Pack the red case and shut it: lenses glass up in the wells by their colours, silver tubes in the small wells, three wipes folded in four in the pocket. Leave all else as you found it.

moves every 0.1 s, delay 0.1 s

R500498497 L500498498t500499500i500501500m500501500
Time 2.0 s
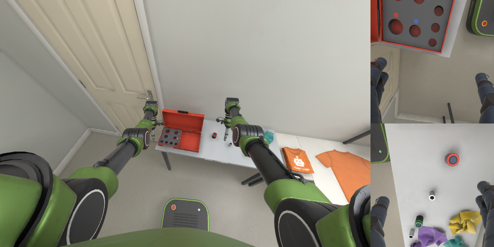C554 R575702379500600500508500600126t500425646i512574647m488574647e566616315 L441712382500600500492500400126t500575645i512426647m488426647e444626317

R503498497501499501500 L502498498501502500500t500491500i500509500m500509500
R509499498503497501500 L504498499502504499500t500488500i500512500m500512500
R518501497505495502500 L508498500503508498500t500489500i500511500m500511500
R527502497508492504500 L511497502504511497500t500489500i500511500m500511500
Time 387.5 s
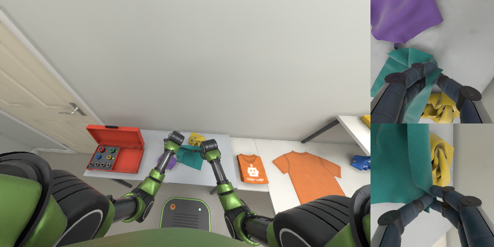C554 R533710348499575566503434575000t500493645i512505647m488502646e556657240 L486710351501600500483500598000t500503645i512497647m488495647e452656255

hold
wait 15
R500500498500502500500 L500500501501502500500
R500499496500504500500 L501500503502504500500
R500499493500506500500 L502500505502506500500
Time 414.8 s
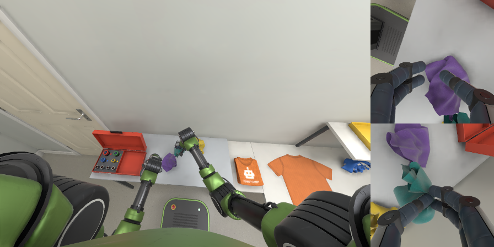C553 R487701350450582528423443530000t500492645i512503647m488504646e542651264 L452719319501600500472501596020t500519645i512482646m488482647e438649219

hold
hold
hold
hold
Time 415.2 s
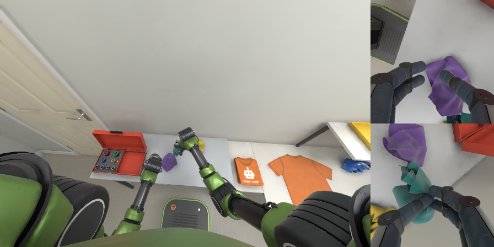C553 R486701350449581528424442529000t500492645i512503647m488504646e542651264 L452719319501600500472501596020t500519645i512482646m488482647e438649219

R501499499
hold
R504500497500500499500
R507502495499500497500
R512505492498500495500
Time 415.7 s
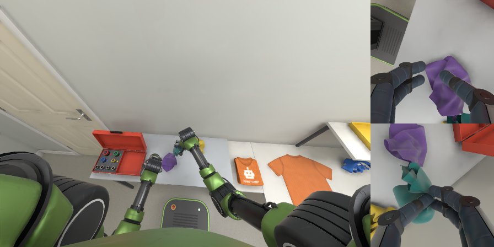C553 R487701350450582528423443529000t500492645i512503647m488504646e543651263 L452719319501600500472501596020t500519645i512482646m488482647e438649219

R515507490497500494500
R519509488496500493500
R521509487495500492500
R522509486495500491500
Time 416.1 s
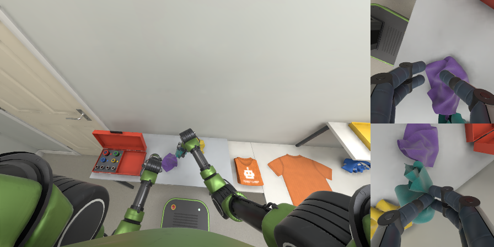C553 R493704346456586524419450531000t500492645i512503647m488504646e543651262 L452719319501600500472501596020t500519645i512482646m488482647e438649219

R522510486495500491500
R523510486495500491500
R523511486495500491500
R522510486495500491500i500483491
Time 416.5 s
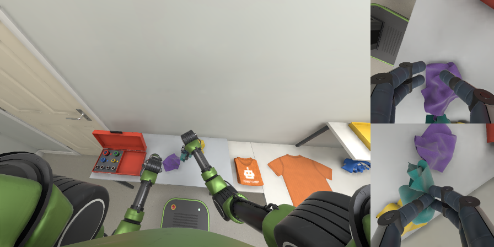C553 R501708342465592519415461534000t500492645i512503647m488504646e544652261 L452719319501600500472501596020t500519645i512482646m488482647e438649219

R521511486495500491500
R520514487495500491500
R517517488495500490500
R511521491494500489500
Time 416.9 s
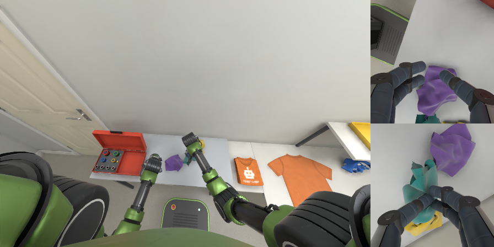C553 R509714336477597512410475537000t500492645i512503647m488503646e545652259 L452719319501600500472501596020t500519645i512482646m488482647e438649219

R504524495494500489500
R497525501494500489500
R492525505495500490500
R487522509495500491500
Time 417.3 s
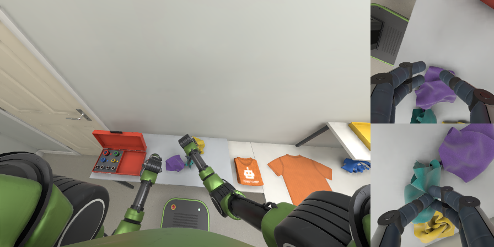C553 R509723336491599504408490538000t500492645i512503647m488503646e540650266 L452719319501600500472501596020t500519645i512482646m488482647e438649219

R485521510496500492500
R483519512496500493500
R483517512496500494500
R486513511497500495500
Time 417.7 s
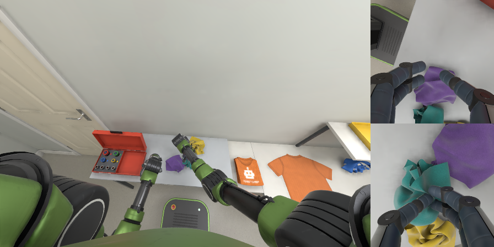C553 R505730340499600499408499538000t500492645i512503647m488503646e533645276 L452719319501600500472501596020t500519645i512482646m488482647e438649219

R489510508498500497500
R490509507498500498500
R492506506498500498500
R495502503e473455538
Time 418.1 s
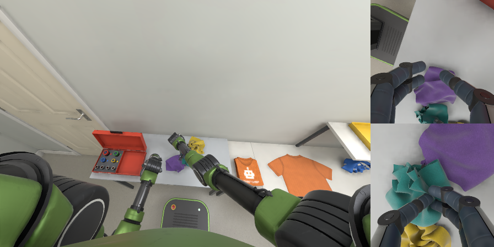C553 R500734344504600496408505538000t500493645i512503647m488503646e520629294 L453719319501600500472501596020t500519645i512482646m488482647e438649219

R499499499e485473521
Re496491507
hold
hold
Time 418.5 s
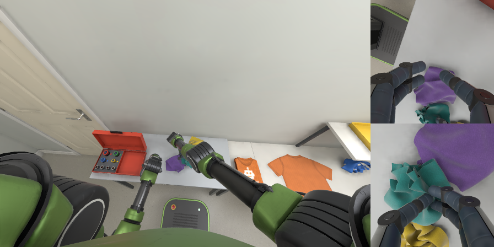C553 R500734344504600495408506538000t500493645i512503647m488503646e516622299 L453719319501600500472501596020t500519645i512482646m488482647e439649219

hold
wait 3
Rt500519490i500484492m500486493
Rt500510494i500494495m500495496
Rt500494499i500509499m500509500
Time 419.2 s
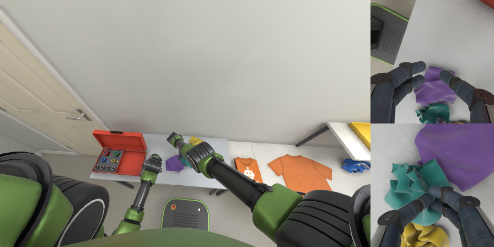C553 R499734344504600495408506538000t500493645i512504647m488504646e516622299 L453719319501600500472501596020t500519645i512482646m488482647e438649219

Rt500486501i500516500m500517501
Rt500483502i500518501m500518502
Rt500489501i500512501m500512501
Rt500496500i500505500m500505500
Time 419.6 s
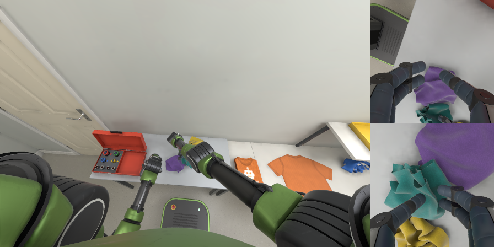C553 R499734344504600495408506538025t500478646i512520647m488521647e516622299 L452719319501600500472501596020t500519645i512482646m488482647e438649219

Rm500501500
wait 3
R500498500501499501500t500498500i500502500m500502500e512523482 L501498499t500502500i500498500m500498500
R501494498502499502500t500490500i500510500m500509500 L501496499t500509500i500490500m500490500
R503491495503499502500t500491500m500509500 L501495499t500509500
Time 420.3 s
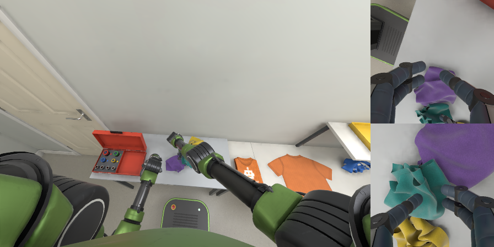C553 R499734344504600496407505538029t500476645i512522646m488523647e520629294 L452719319501600500472501596022t500521645i512481646m488481647e438649219

R504488494504499502500 L501494498
R505483493507498504500 L501492499
R506477492509497505500 L500488499
R509472489511495506500 L502485502500500499500
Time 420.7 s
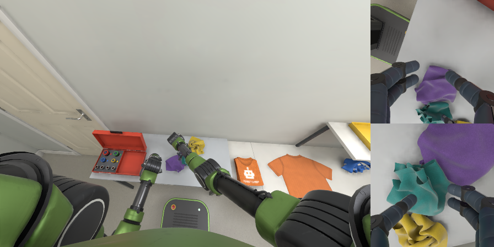C553 R500729343500600502407500536045t500468645i512531646m488531647e529642279 L452717319501600500472501596039t500529645i512472646m488472647e438649219

R513469487513493507500 L503482503501498498500
R517471485513491507500 L505483505503493497500
R521475484512488505500 L504487505504488496500
R523481484511485503500 L504490505505484495500
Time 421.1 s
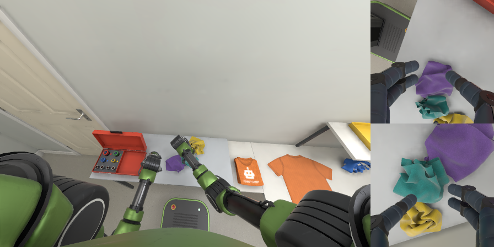C553 R505719339491598516404487527046t500468645i512531646m488531647e541651261 L453711320504600502468500595039t500529645i512472646m488472647e438649219

R525485484510484502500 L504491506506482495500
R526486483509484501500 L505491507507481495500
R527486483509484501500 L505491507507482495500
R527486483510484501500 L505491507507482494500
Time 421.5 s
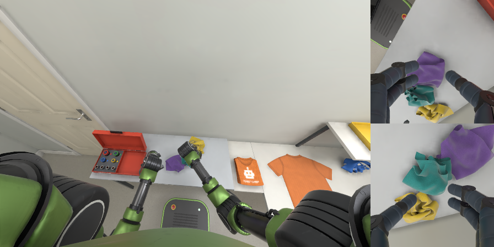C553 R513713333485595526402483506046t500468645i512531646m488531647e552654245 L455708324509599511447496585039t500529645i512472646m488472647e437649219

R527487483510484502500 L506491507506482494500
R527487483510484502500 L506491508506481494500
R527487483509484502500 L506492508506481495500
R527487483509484502500 L506492508506482495500
